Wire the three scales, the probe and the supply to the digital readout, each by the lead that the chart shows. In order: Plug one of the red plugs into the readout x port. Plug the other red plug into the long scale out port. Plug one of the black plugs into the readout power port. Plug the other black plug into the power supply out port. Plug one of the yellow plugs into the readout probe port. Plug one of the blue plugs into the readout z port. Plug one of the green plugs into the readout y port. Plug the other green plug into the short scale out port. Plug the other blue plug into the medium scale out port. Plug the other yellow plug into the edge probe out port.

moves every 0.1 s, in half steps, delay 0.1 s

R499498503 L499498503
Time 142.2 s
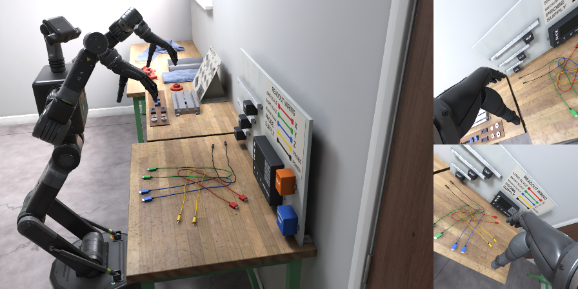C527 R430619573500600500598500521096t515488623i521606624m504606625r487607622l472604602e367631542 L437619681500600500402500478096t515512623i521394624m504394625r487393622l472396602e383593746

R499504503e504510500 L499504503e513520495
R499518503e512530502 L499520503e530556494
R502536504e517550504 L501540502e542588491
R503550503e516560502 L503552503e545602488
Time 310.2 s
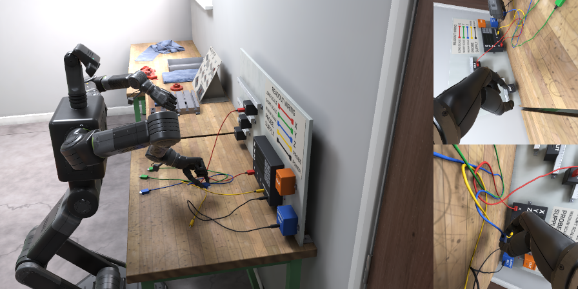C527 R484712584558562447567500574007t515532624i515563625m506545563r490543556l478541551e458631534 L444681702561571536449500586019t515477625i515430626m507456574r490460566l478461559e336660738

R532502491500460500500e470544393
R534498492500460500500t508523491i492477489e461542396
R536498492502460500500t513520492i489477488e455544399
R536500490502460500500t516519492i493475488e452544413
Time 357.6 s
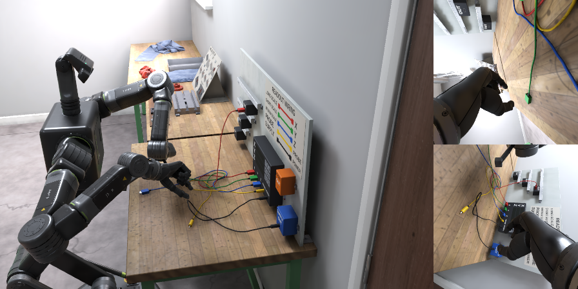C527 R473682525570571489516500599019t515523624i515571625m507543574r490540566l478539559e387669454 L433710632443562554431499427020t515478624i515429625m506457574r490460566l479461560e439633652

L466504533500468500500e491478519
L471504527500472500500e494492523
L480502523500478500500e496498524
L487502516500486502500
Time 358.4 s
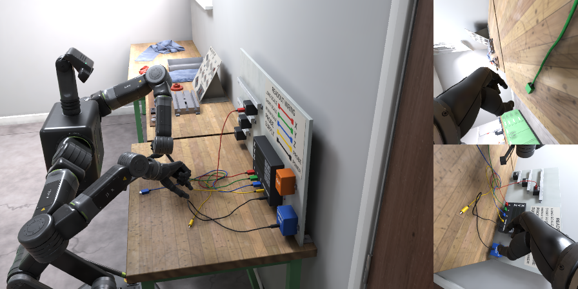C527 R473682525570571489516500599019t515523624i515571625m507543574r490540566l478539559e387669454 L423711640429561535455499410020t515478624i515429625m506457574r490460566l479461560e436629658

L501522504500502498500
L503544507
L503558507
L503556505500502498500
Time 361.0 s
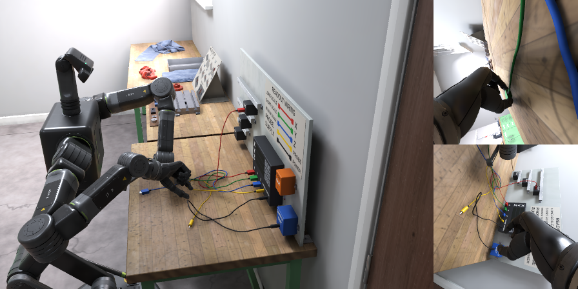C527 R473682525570571489516500599019t515523624i515571625m507543574r490540566l478539559e387669454 L424727641430562537454500411007t515470624i515438625m506456571r490460563l479461557e440641655

Lt502483495i503516494m500500497r500500497l500500498
Lt502481494i503518493m500500497l500500498
Lm500500497r500499497l500499498
L500492502t503477492i504522491m500500497l500499498
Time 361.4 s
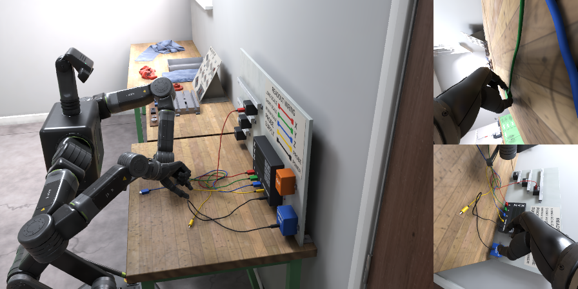C527 R473682525570571489516500599019t515523624i515571625m507543574r490540566l478539559e387669454 L424727641430562537454500411007t515470624i515438625m506456567r491460559l479460553e440641655

L500478502t503478493i504521492m500500497
L501462504500504500500t503480493i503519493r499499499l500499498
L507450507500508500500t502488496i500512496m500499498r499499499
L516446513500518500500t502489497i500511497l500499499
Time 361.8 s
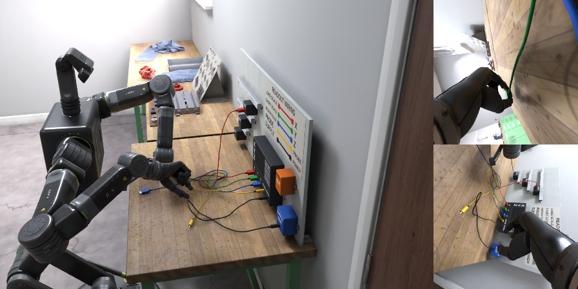C527 R473682525570571489516500599019t515523624i515571625m507543574r490540566l478539559e387669454 L424722641431562538452500412007t515469624i517438625m506456564r490459557l478459551e440638656

L527456519500528500500r500499499
L534470524500536500500r500498499
L536480527500538500500
L536486529500540500500
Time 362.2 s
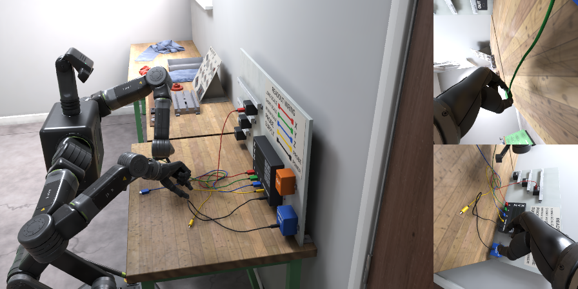C527 R473682525570571489516500599019t515523624i515571625m507543574r490540566l478539559e387669454 L431714645440562551435500424008t515470624i516438626m506455562r490457556l478458551e437630658

L534490528500538500500
L534490528500538500500
L534490526500540500500t501489497e486474508
L534492526500540500500
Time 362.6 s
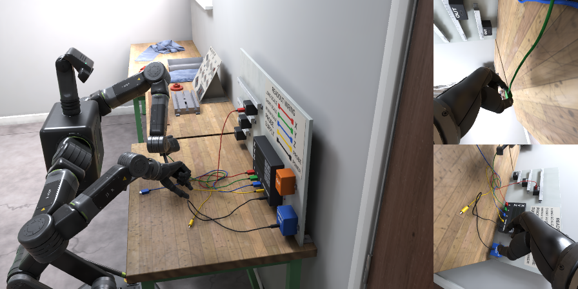C527 R473682525570571489516500599019t515523624i515571625m507543574r490540566l478539559e387669454 L438712651456561565417500444008t515470624i516438626m506455562r490457556l478458551e435626660

L532494528500538500500t501487496i502514495
L530496528500538500500t502484495i503516494e489498539
L530498528500540498500t502482494i503519493e490512555
L530502528500540498500t501484495i502516495e489516563
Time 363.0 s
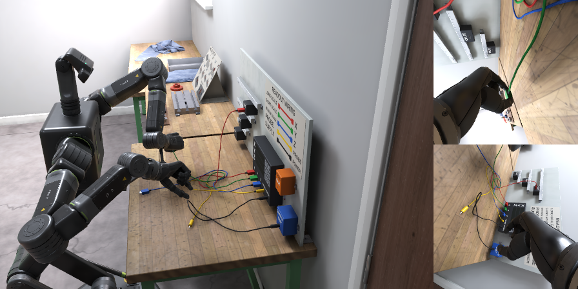C527 R473682525570571489516500599019t515523624i515571625m507543574r490540566l478539559e387669454 L446711657475561575405500469008t515470624i516438625m506455562r490457556l478458551e432622665

L530502528500538500500t501486496i501513496e483504552
L528502527500538500500t501488497i502512497e478492543
L528500527500540500500t501489497i502511496e473492550
L528500527500540500500t501487496i502514495e469500562
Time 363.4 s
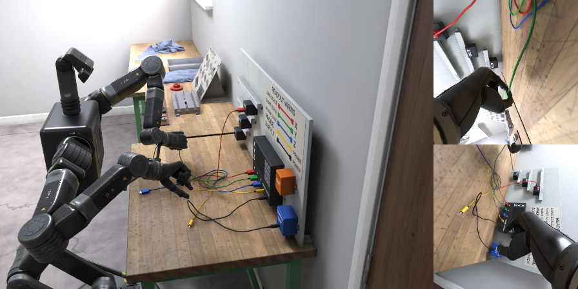C527 R473682525570571489516500599019t515523624i515571625m507543574r490540566l478539559e387669454 L453712662497561579400500496008t515470624i515438626m506455562r490457556l478458551e428623676

L528500527498538500500t501488497i502513496e461508570
L529502530498538500500t501485496i502515495e454512577
L529500530500540498500t502483495i503517494e447514580
L529500530500540498500t502481494i503520493e438520585
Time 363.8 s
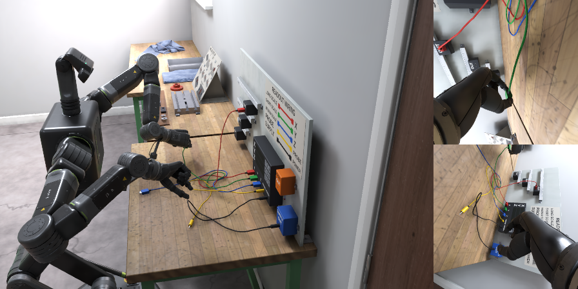C527 R473682525570571489516500599019t515523624i515571625m507543574r490540566l478539559e387669454 L459712668518561577403500523008t515470624i515438625m506455562r490457556l478458551e421624689

L527500529500538500500t502479493i504522492e425532592
L529502531498538500500t502476491i504524490e412542594
L529502531498540500500e409544581
L531500532500540500500t503476491e406542573
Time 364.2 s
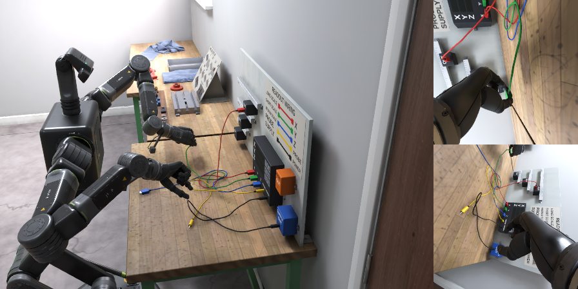C527 R473682525570571489516500599019t515523624i515571625m507543574r490540566l478539559e387669454 L466712673539561569413500549007t515469624i515438625m506455562r490457556l478458551e406630707

L531500530500540500500e410540559
L531500530498540500500e419536545
L531500532498540500500e429530532
L533500534500538500500e441526526
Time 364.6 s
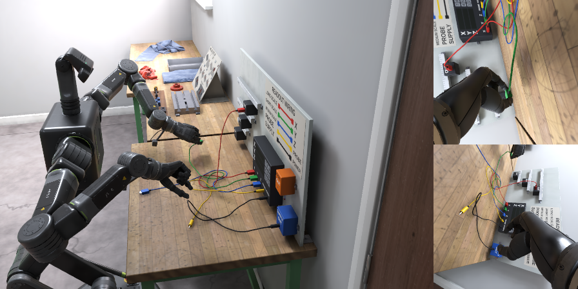C527 R473682525570571489516500599019t515523624i515571625m507543574r490540566l478539559e387669454 L473712679556561556430500571007t515469624i516438626m506455562r490457556l478458551e389638719

L535500533500538500500
L538498535498540500500
L544500540498540500500
L551498545500540500500
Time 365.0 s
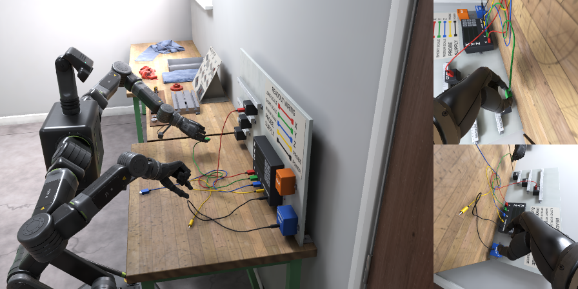C527 R473682525570571489516500599019t515523624i515571625m507543574r490540566l478539559e387669454 L480713685569561538452500588007t515469624i516438626m506455562r490457556l478458551e380642723

L560498549500540500500t502480493i503521492
L565498546500536500500t501487496i502514495
L568500540498528500500t501489497i502512496e550534491
Re500500500 L566502530498518500500t501490497i502511496e553536487
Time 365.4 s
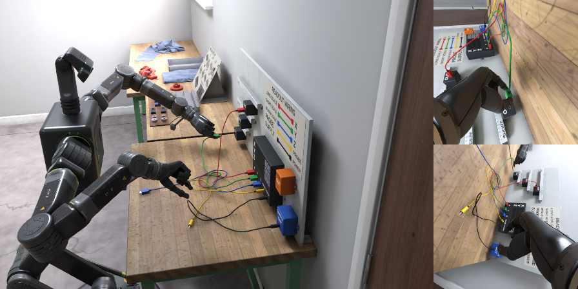C527 R473682525570571489516500599019t515523624i515571625m507543574r490540566l478539559e387669454 L493712694577561520476499597008t515469624i515438626m506455562r490457556l478458551e384645722

L557508520500510500500e547528484
L547504512t501489497e539518485
L533504506
L520500503500500500500
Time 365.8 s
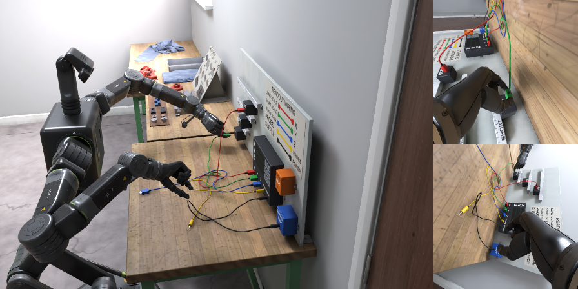C527 R473682525570571489516500599019t515523624i515571625m507543574r490540566l478539559e387670454 L504714698578561514482500598008t515470624i516438625m506455562r490457556l478458551e394650719

hold
hold
hold
hold
L506500503500502502500
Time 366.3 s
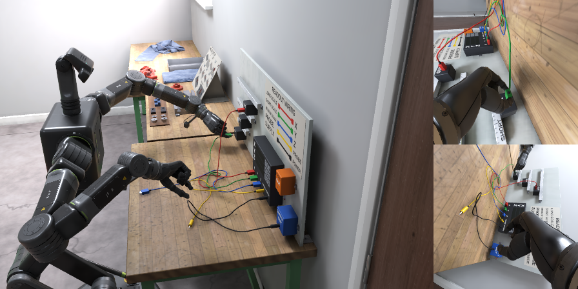C527 R473682525570571489516500599019t515523624i515571625m507543574r490540566l478539559e387669454 L506714699578561514482500598008t515470624i516438625m506455562r490457556l478458551e396651718

L509502506499504504500
L511502504
L512500502
L510498502500500502500
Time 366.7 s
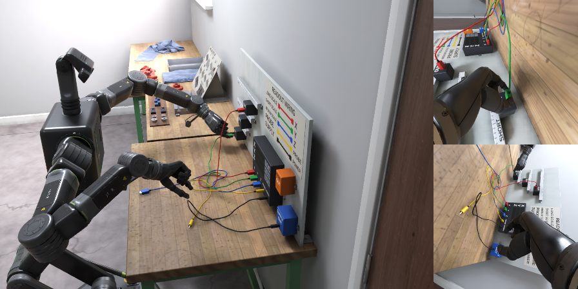C527 R473682525570571489516500599019t515523624i515571625m507543574r490540566l478539559e387669454 L508715699577562512484500599008t515470624i516438625m506455562r490457556l478458551e398651717

L508498501
hold
hold
L500498502
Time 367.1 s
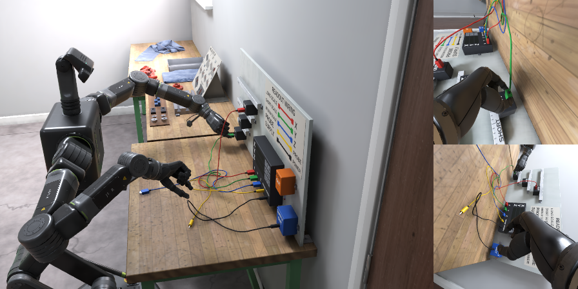C527 R473682525570571489516500599019t515523624i515571625m507543574r490540566l478539559e387669454 L509714699577563512484500599008t515470624i516438625m506455562r490457556l478458551e400651716

hold
hold
L504498503500502500500
L508498503502506500500
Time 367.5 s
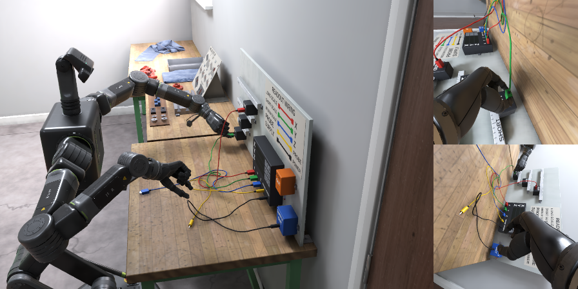C527 R473682525570571489516500599019t515523624i515571625m507543574r490540566l478539559e387669454 L509714700577563512484500599008t515470624i516438625m506455562r490457556l478458551e400651716

L510498504506508501500
L510500504506510499500t501486496i502513496
Lt501484495i502515495
L508500503502502500500t501481494i503518494
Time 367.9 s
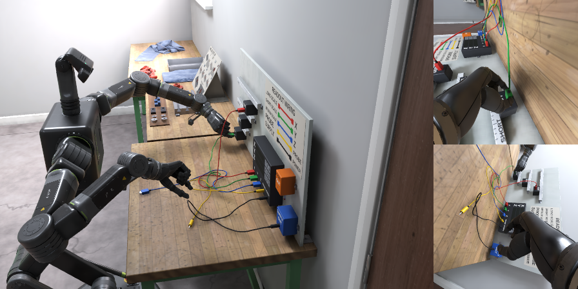C527 R473682525570571489516500599019t515523624i515571625m507543574r490540566l478539559e387669454 L510714700577563510490497599008t516470624i516438625m506455562r490457556l478458551e402652715

Lt500479493i503520493
Lt501477492i504522492
Li504524491
hold
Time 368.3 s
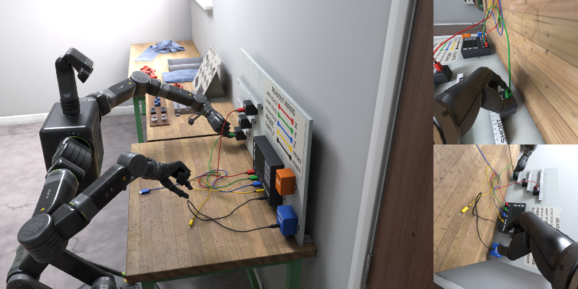C527 R473682525570571489516500599019t515523624i515571625m507543574r490540566l478539559e387669454 L510714700577563510491496599007t516469624i518438626m506455562r490457556l478458551e403652715

hold
Lt506477492i492522490
Lt511480493
Lt514483494i490519491
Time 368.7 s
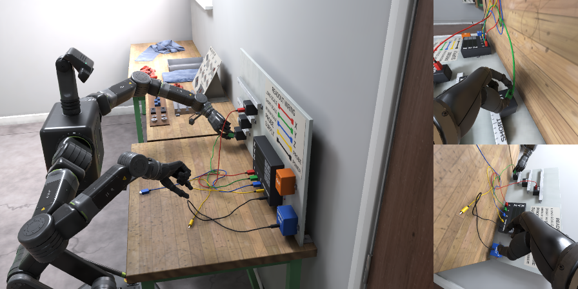C527 R473682525570571489516500599019t515523624i515571625m507543574r490540566l478539559e387669454 L510714700577563510490496599000t508465622i531443625m506455562r490457556l478458551e403652714

L500502498498498500500t515486495i488517492
L498502498499496494500t515487496i488516493
L498502500500494488500t513486496i490516493
L502500502502496478500t508483495i499515495
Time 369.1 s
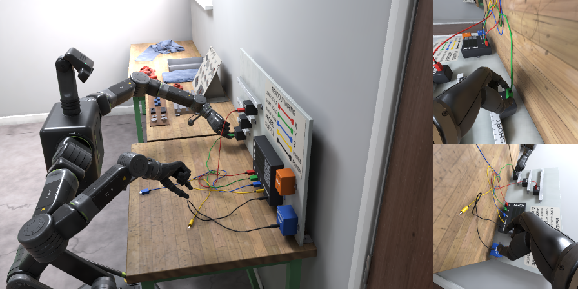C527 R473682525570571489516500599019t515523624i515571625m507543574r490540566l478539559e387669454 L510714700578561511489497599008t518470624i517439625m506455562r490457556l478458551e402652715

L499504504503498470500t503484495i501513496
L497506504506498465500t499485495
L497506504506498465500t496486496
L497502504504500474500t495488497i502513496
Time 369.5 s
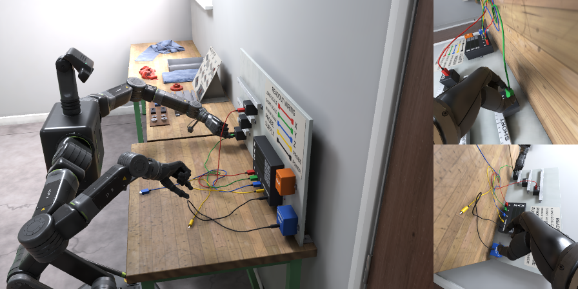C527 R473682525570571489516500599019t515523624i515571625m507543574r490540566l478539559e387669454 L510715700588546513487497599007t523469624i515438626m506455562r490457556l478458551e395660719

L499498504502500488500t495489497
hold
Lt497487496i502515495
hold
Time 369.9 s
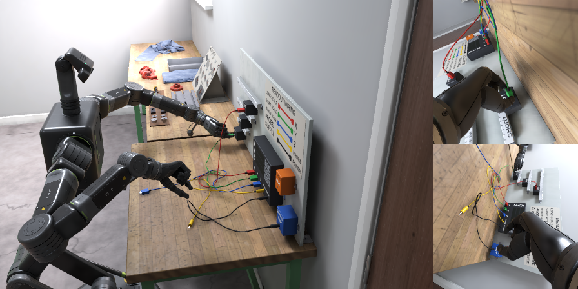C527 R473682525570571489516500599019t515523624i515571625m507543574r490540566l478539559e387669454 L510714700592536514486496599007t520469624i515437626m506455562r490457556l478458551e392665720

Lt497486496i503516495
L504500499508500501500t498476491i505526489m500500501r500500501l500500501
L507500497520498503500t499465484i507536481
L511498498520498503500
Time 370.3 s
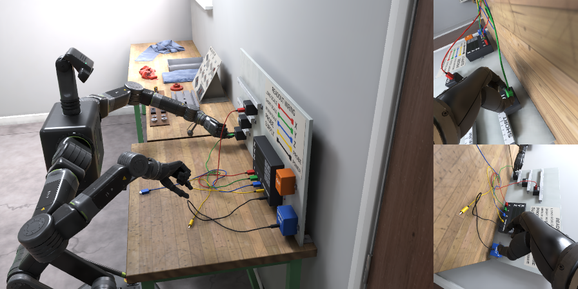C527 R473682525570571489516500599019t515523624i515571625m507543574r490540566l478539559e387669454 L510715700592536516486492599007t520469624i515438626m506455563r490457556l478458551e392665720

L510496500i507536481r500500499
L512498500504502501500l501500499
L514498502t498466484
L514498502
